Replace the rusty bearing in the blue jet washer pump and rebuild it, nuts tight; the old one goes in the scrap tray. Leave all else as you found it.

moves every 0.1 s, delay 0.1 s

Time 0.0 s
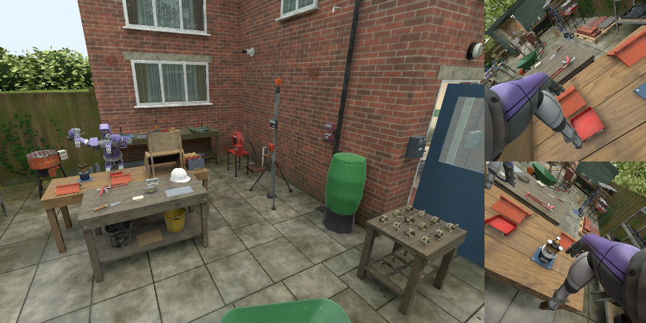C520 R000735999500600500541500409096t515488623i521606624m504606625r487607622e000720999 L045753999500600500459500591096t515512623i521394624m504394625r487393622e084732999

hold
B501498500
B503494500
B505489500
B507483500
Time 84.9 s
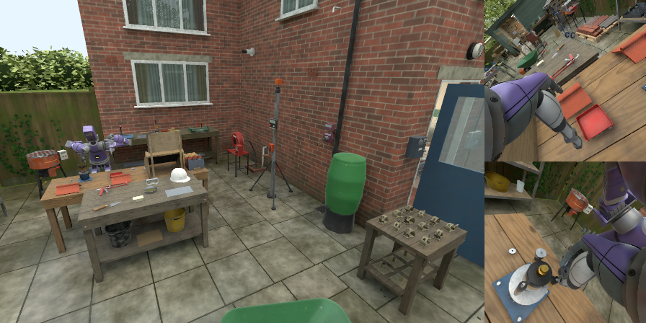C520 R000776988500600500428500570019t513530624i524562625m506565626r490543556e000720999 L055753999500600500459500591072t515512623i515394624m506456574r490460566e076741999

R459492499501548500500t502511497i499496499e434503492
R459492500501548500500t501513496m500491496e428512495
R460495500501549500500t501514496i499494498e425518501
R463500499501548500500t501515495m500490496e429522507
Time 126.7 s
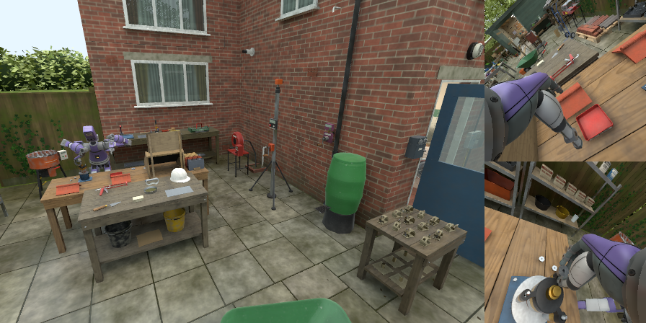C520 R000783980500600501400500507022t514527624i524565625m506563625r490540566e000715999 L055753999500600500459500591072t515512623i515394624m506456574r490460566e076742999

R500499499500474500500t502516496i499492498m500495498r500500497
R499500500500454500500t502513496m500495498r500500497
R499500500500447500500t501512497i499492498r500500497e470497499
R499500499500447500500t501513497i499491498m500495498r500500497e462508493
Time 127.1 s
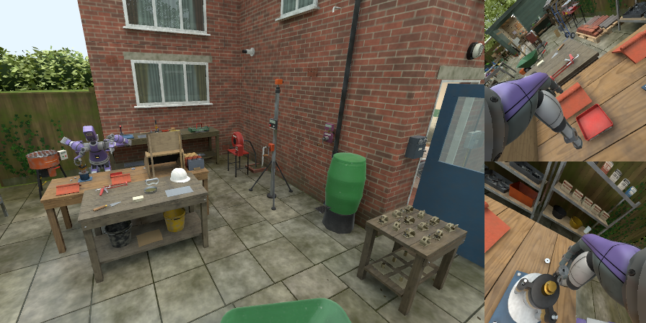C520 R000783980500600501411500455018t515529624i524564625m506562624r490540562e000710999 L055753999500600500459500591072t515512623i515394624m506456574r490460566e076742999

R500500499500448500500t501515496m500494498r500500497e457514491
R501500500500449499500t502517495i499490497r500500497e454520492
R501500500500449499500r500501497e450528493
R501500500500448500500e447535495
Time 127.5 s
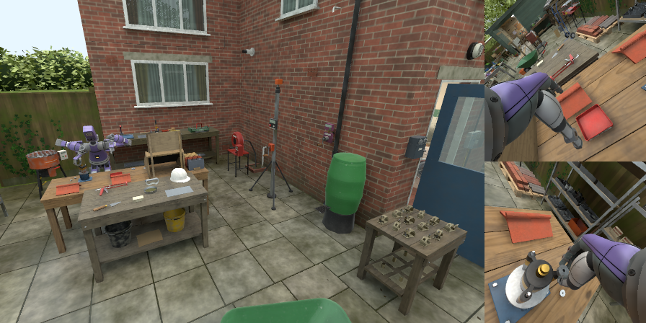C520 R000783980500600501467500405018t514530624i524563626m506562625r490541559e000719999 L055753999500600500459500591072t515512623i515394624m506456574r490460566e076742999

R501500500500449500500t502514496i498491497r500501498
R501500500500448500500t501506499i499496499m500497499r500499500
R500500501500450500500t501500500i500501500m500501500r500499501
R500500501500478500500t501499500i500501500
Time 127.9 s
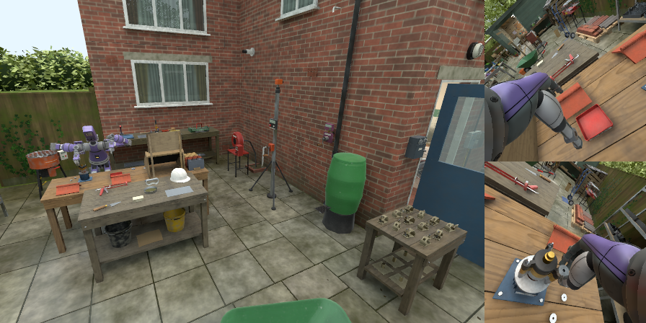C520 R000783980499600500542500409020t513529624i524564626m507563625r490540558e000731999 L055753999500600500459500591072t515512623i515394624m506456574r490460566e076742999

R500500501500519500500t501499500i500502500m500501500
R501500500500543500500t500498500i500502500m500502500e537483489
R501500500500550500500t500496500i500504500m500503500
R500500500500552500500i500503500m500503500
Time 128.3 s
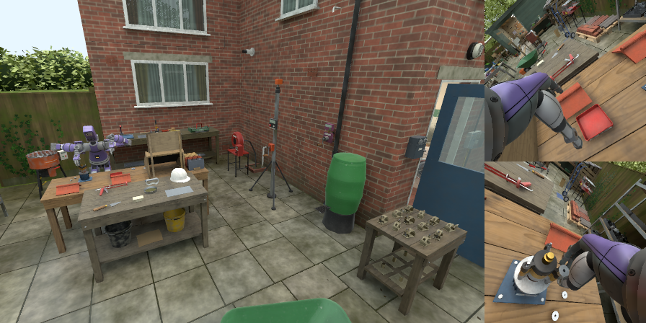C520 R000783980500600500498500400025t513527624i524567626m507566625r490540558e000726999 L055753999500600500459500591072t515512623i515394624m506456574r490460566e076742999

R500500500500552500500t501498500i500502500r500500501e549490492
R500500500500552501500r500500504e547489496
R500500500500551502500m500501500r500500505e544483502
R500500500500552501500t501500500r500500505e542481506
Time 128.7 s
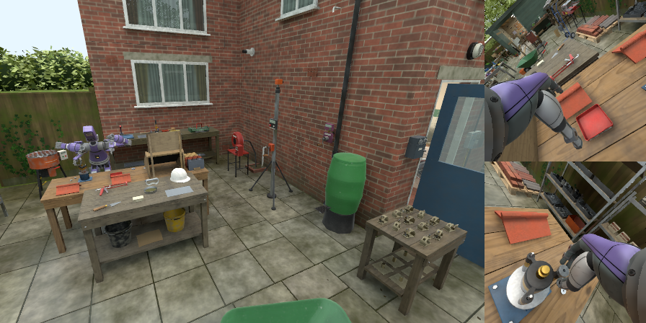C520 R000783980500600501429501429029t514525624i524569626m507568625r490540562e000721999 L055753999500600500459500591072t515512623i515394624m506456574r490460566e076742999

R500499500499550501500t501501500i499497499m500499500r500500504e535485507
R499499499500550501500t501505500i499493499m500495500r500500503e530493505
R500500499500549501500e525494506
R500500500500534500500t500504500i500496500m500495500
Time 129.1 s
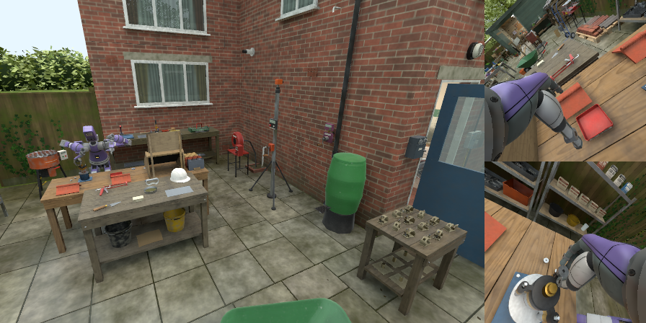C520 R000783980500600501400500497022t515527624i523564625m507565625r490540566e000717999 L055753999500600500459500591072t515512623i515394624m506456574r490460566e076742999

R500499500500514500500t500501500i500501500m500499500
Rt501507498i500497499m500497498r500500499
Rt501514496i499494498m499495497r500500497
Rt501512497i499495499
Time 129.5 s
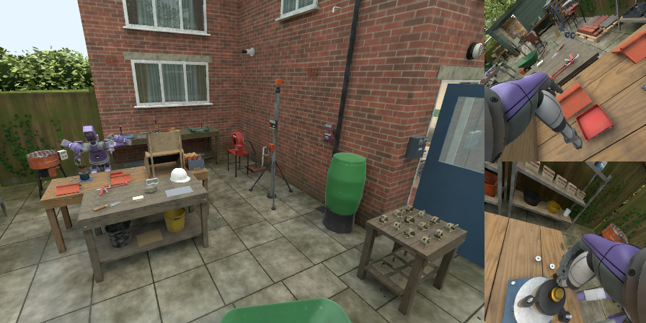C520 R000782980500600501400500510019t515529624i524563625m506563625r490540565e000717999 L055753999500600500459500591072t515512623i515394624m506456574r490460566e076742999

Rt501512497i499495499r500500497
Rm500496499r500500497
hold
Rr500500497
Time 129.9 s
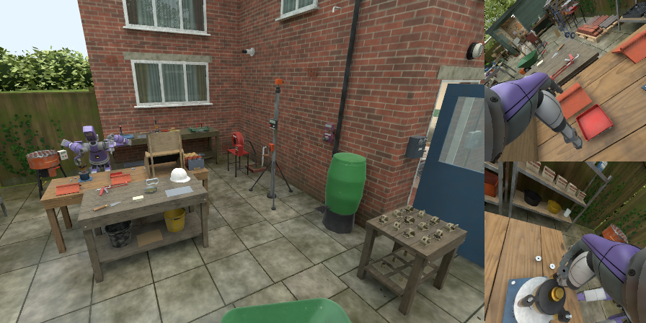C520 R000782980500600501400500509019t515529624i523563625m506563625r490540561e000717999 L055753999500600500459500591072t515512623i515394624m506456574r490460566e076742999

hold
R500500500500487500500t501514496i499493498m500494498r500501497
R500500500500467500500t501515496e490490504
R499500500500454500500t502516496i499492498m500493498r500501498
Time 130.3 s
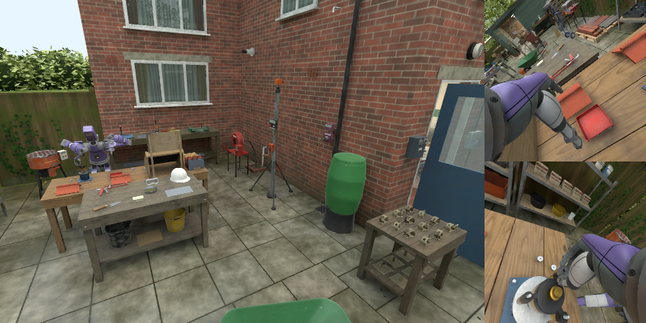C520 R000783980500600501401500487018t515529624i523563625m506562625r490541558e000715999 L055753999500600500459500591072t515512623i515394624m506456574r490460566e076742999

R499500500500450500500t501518494i499491497m500493497r500501498
R500500499500451499500t499518494m500495498
R501500499500450499500t498520493i499489496r500501499e462504498
R501500499500449500500t496521493i498488497m500494498e455517494
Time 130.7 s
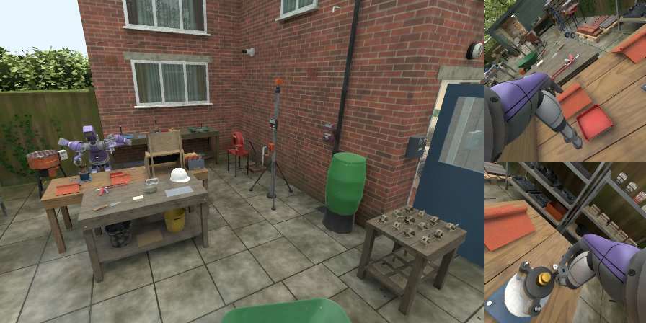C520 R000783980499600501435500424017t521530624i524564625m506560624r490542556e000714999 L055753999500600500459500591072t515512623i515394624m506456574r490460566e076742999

R501500499500448499500t493521493i498487496e450527494
R501500500500450499500t490520493m501493497e449529498
R500500501500449500500t492518493i499489496e448534501
R500500501500450500500t495509497i499494498m500496498
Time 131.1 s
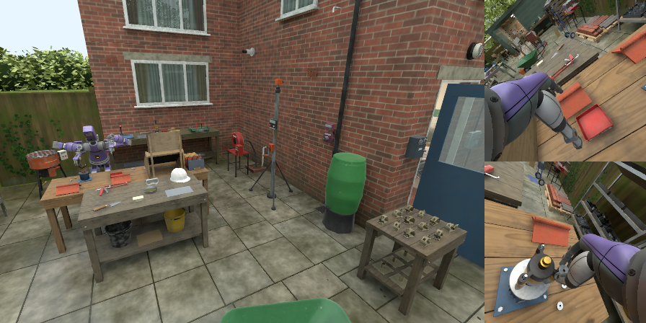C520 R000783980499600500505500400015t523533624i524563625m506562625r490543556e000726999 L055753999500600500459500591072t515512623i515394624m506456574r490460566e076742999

R499500501500451500500t500499500i500501500m499499500
R499500501500476499500t498497500i500502500m499500500
R498500500501519499500m500501500e514493496
R500501500501547500500t498497500i500502500m500501499
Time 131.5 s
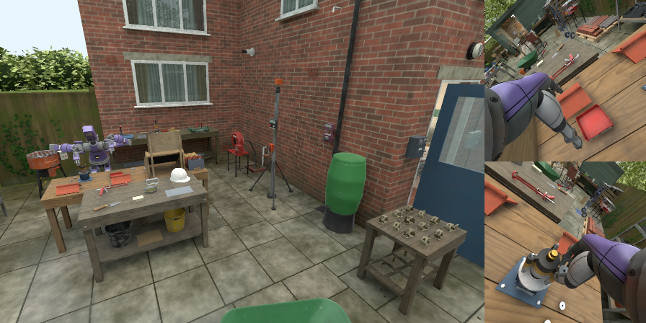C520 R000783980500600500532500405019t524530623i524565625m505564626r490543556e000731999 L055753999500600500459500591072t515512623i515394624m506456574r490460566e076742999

R500501500500556501500t496497501m501500499r500499502e552480487
R500501500500558500500t492502501r500498510
R500500500500558500500m501500500r500498510e553488493
R500500500500557501500t495500500e550483500
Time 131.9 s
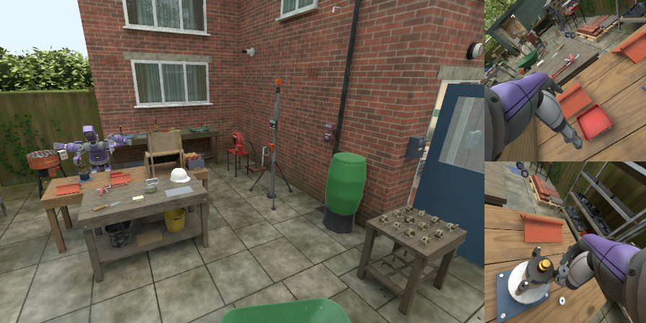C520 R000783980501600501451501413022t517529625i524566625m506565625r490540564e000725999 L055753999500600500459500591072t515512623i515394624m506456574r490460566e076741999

R500500500500556501500t499508498i499496499m500496499r500500501e546480505
R500499500500528501500t501517495i499492498m500492497r500500497
R500499499500482500500t503522492i499489497m500490496e490493504
R499500499500453500500r500500497
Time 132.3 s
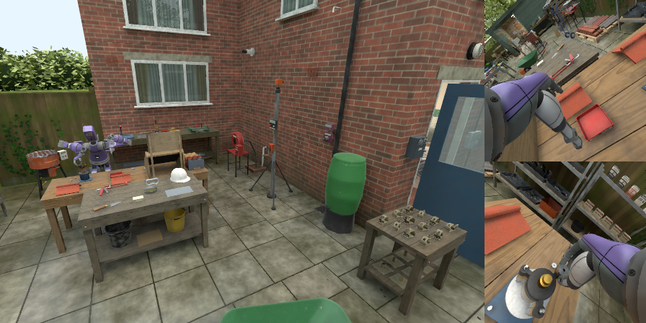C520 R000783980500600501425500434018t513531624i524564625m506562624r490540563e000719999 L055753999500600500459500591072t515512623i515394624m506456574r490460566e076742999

R499499499500444500500t504521493i499489497m500491497r500500497
R501499499500442500500
R502499499500442499500t497520493m500494498r500500497e444526504
R502499500500442499500t496510497i499495499m500497499r500500499
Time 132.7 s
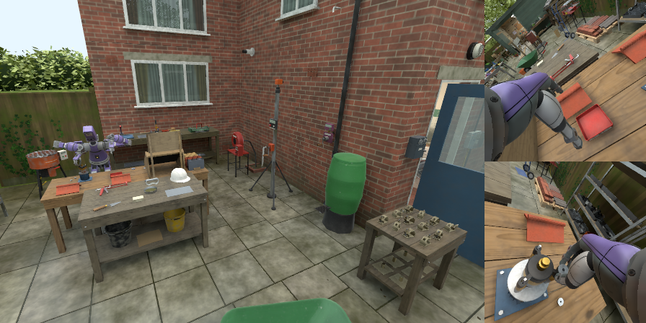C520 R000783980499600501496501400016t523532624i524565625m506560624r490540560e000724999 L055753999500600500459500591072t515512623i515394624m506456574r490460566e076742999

R502500500500442499500t496499500i499500500m500501500r500500502
R501500500499470499500t495498500i500502500m501500499
R501499501499511499500t496497500i500502500m501501499
R501500501500539500500t497498500i500502500m501501500e534483490
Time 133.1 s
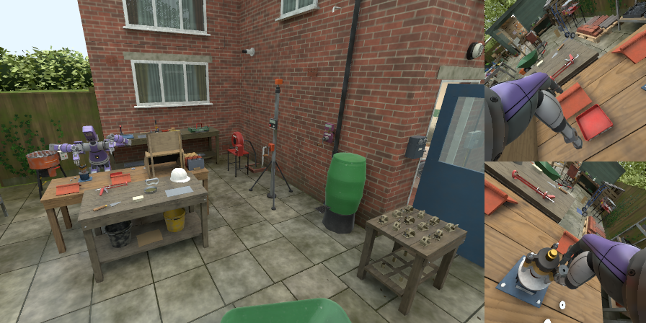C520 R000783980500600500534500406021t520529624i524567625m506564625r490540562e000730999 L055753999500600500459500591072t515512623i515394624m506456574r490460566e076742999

R501500500500548500500t495499500i500501500m500501501r500500502
R500500500500551500500i500495500m500501501r500500504
R500500500500550500500e547490492
R500500500500550501500i500495500
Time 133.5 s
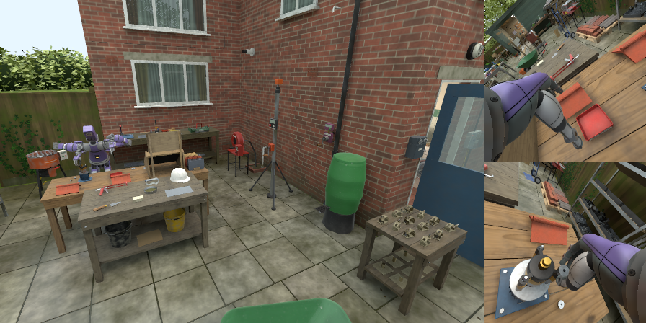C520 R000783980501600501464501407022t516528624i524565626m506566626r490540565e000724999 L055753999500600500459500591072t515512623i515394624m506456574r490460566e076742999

R500500500500549501500t500505499i499498499m500497499e543487500
R500500501500525501500t501513497i499495498m500493497r500500498
R499499501499485501500t502521494i498491497m499489496r500500497e490493504
R498499500500459500500t502517495m499490496
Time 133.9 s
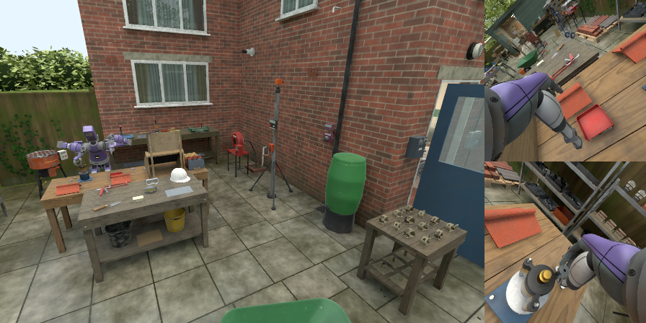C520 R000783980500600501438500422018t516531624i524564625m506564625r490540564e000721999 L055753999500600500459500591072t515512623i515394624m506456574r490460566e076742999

R499499500500451500500t500514495i498492497m500493497r500500497
R500499500500449500500t499516495i498490497r500500497
R500499500500450499500t496517494m500494497
R501499500500450499500t496508498i500494499m500497499r500501500
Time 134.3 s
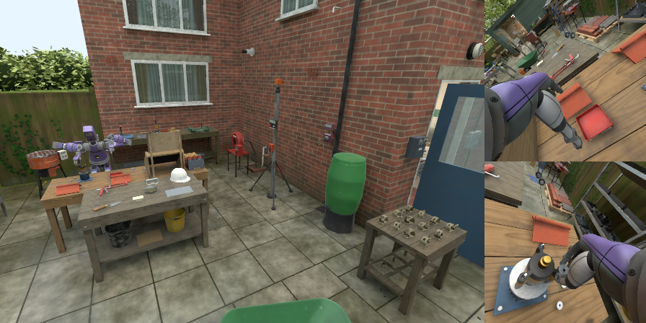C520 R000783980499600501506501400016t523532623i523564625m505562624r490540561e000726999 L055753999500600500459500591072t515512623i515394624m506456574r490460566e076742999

R500499501500451500500t497499500i501500500m500499500r500500502e457517513
R499499501499463499500t495497500i500502500m500501500
R499499500499482499500t496497501i500503500m500501500
Rt497497500i500503500m500502500
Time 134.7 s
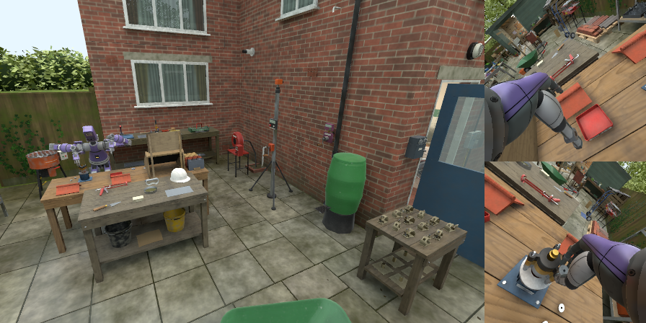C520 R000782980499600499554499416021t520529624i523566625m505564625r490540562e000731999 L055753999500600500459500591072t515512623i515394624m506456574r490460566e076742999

Rt499497500m500502500
Ri500502500
R500501500501513500500t499499500m500502500r500500501
R500501500501533500500t498499500m501502500r500500502
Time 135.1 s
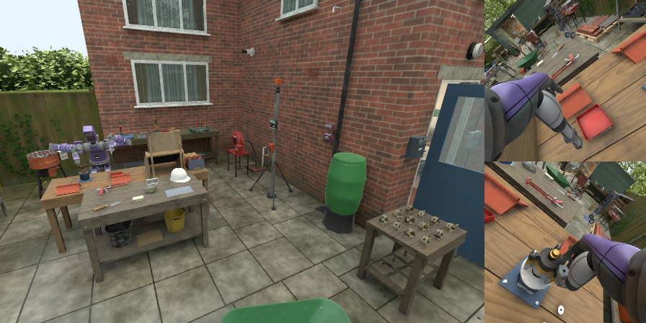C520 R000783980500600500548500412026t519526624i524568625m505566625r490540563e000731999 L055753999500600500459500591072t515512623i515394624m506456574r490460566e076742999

R501500500500546500500t497499500m501502500r500500503e540481488
R501500500499550500500t497499500
R500500500500551501500e549482491
R499500500500551501500
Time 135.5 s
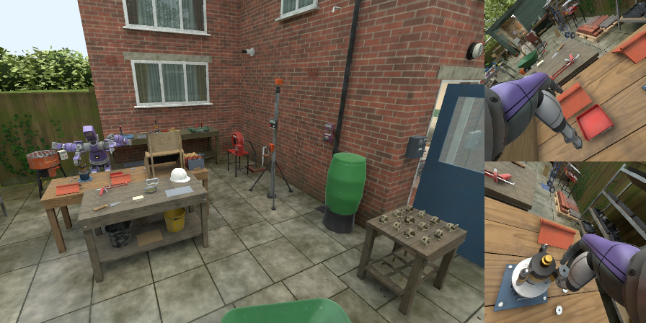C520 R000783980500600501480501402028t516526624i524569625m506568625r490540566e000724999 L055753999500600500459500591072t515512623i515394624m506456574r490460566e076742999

R500499500500551501500t499499501
R501500500500550501500i500499500e543493498
R500500500500551501500t499504500i500495500m500496500e540488503
R500499500499551501500t500506500e536485507
